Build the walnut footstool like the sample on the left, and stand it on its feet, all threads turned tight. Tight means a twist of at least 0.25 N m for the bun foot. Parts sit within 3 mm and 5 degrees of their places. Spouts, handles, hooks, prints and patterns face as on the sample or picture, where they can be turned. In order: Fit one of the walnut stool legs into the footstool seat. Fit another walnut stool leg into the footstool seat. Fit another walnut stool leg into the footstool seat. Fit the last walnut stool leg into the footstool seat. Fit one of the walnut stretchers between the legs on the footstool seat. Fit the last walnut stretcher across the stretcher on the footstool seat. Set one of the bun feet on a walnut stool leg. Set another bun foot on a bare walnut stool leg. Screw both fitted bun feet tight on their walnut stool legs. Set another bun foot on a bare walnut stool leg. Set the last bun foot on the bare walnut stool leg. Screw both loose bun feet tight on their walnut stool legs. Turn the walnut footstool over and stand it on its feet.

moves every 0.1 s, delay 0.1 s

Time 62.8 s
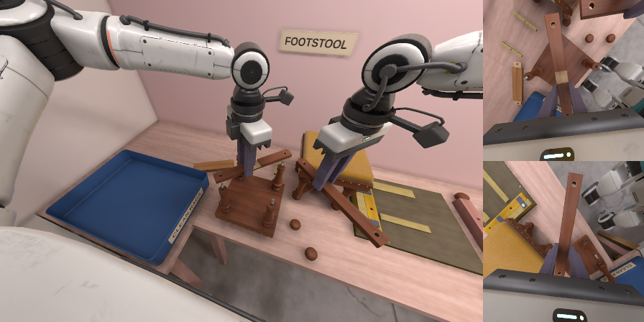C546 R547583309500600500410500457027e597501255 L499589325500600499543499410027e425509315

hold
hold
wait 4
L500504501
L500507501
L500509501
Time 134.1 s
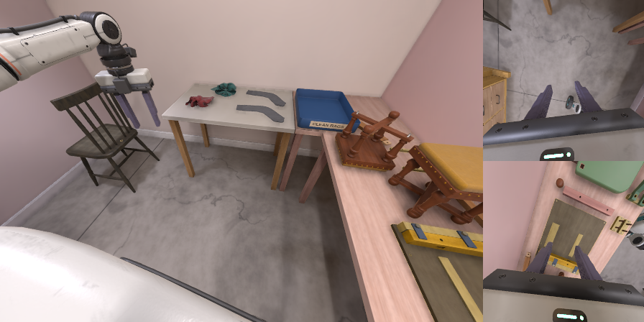C546 R669577246500600500400500493057e627529188 L412581371500600500598500519058e387522301

B522499430
L501500500 B523498426
B524498423
B525498421
B525498421
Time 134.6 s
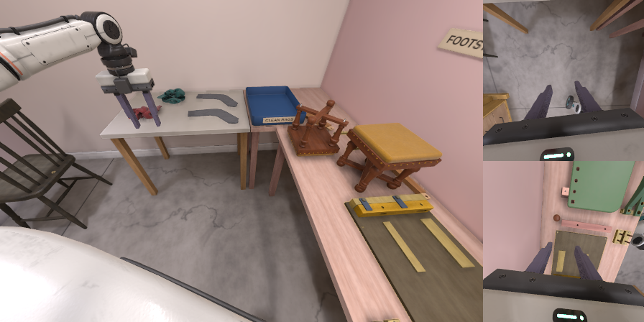C546 R670577246500600500400500493057e627529187 L412581371500600499598500519058e387522301

B525498422
B524499425
B522499428
B521499433
B519498439
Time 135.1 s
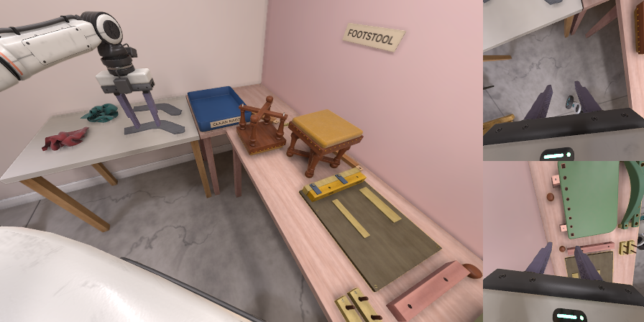C546 R670577246500600500400500493057e627529187 L412581371500600499598500519058e387522301

B517499446
L499500500 B515499454
R499500500 B512500463
R499500501 L499500499 B509500472
L499500499 B505500482
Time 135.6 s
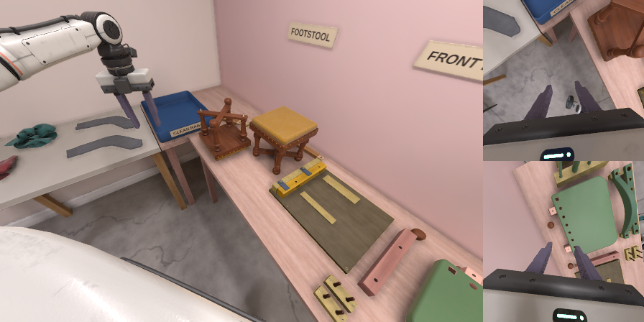C546 R669577246500600500400500493057e627529187 L412581371500600499598500519058e387522301

R500499501 L498499499 B502500492
hold
L499500500
hold
hold
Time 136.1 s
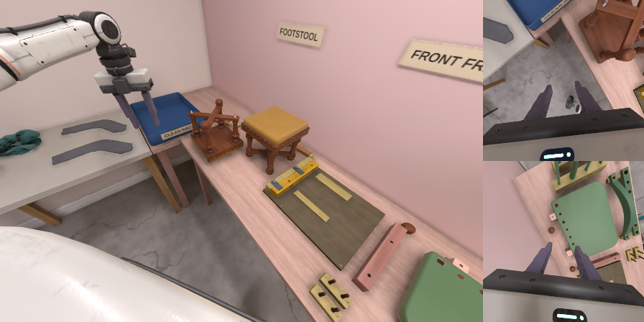C546 R669577247500600500400500493057e627529188 L412581371500600500598500519058e387522300

hold
R504511500
R509524500
R513535499
R515540500
